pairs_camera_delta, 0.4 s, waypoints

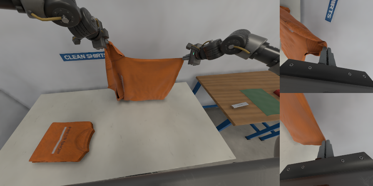R 305 -237 669, -22 -15 96, 17 -98 -12, 2. L -185 -283 533, 5 -24 97, -14 -96 -23, 3. Base. Head -6 48. Camera 827, 0 -67 -74

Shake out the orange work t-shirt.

R: position x=+36 y=+58 z=+4 rotation rx=-2.7 ry=+0.5 rz=-0.8 grip=-2 | L: position x=+35 y=+62 z=+5 rotation rx=-3.9 ry=-0.2 rz=+0.3 grip=+1 | base forward=+0 left=+0 turn_left=+0.0 | head pan=+0.0 tilt=-0.1
